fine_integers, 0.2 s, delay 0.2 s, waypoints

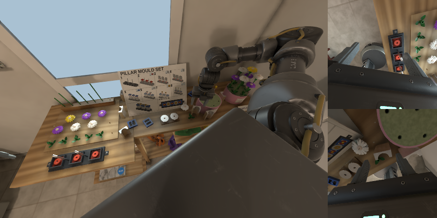R 350 -460 119, 0 0 -100, -68 -73 0, 66. L 481 440 203, 0 0 -100, 68 -74 0, 110. Base. Head -34 54. Camera 111 -41 650, 49 -33 -81, -56 -83 0
34986,-45965,11875,29215,-11536,8,6620,48115,44024,20273,-29268,-11379,-70,11000,0,0,0,-5886,9397

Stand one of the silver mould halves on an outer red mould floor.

35098,-46090,11062,29197,-11506,34,6020,48130,44043,20254,-29269,-11381,-66,11000,-3,0,-11,-5882,9397
